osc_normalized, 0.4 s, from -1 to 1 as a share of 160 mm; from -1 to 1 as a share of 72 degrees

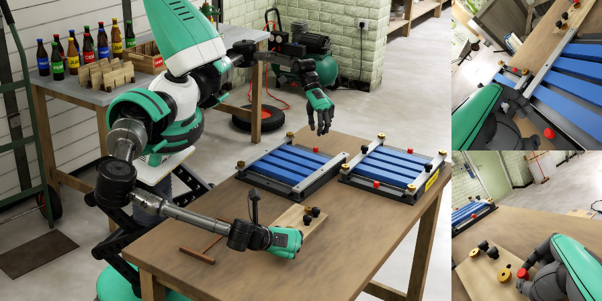R 577 -253 33, -21 78 -60, 97 25 -2, 5, tips 15 33 124, 16 60 125, 7 45 62, -10 43 56, -22 42 51. L 472 282 104, 6 -3 -100, -79 61 -7, 34, tips 15 -22 124, 24 -71 125, 6 -71 125, -10 -40 66, -22 -39 60. Base. Camera 995 -1469 940, -40 80 -45, 90 44 0

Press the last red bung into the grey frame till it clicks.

[0.001, -0.002, -0.046, 0.000, 0.000, 0.000, 1.00, 0.000, 0.000, 0.000, 0.000, 0.000, 0.000, 0.000, 0.000, 0.000, 0.000, 0.000, 0.000, 0.000, 0.000, 0.000, 0.000, 0.000, 0.000, 0.000, 0.000, 0.000, 0.30, 0.000, 0.000, 0.000, 0.000, 0.000, 0.000, 0.000, 0.000, 0.000, 0.000, 0.000, 0.000, 0.000, 0.000, 0.000, 0.000, 0.000, 0.000]
